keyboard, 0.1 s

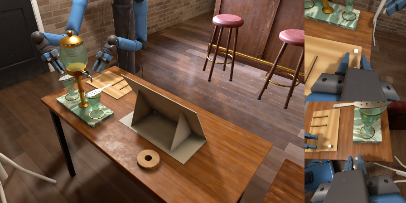R -546 692 1248, 54 78 -32, -51 0 -86, 15. L -351 741 1343, -46 67 -59, -79 0 61, 36. Base. Camera 1551, 1 59 80, 100 -2 0

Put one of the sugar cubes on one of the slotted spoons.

R> d7 r16 s16 e2 x3
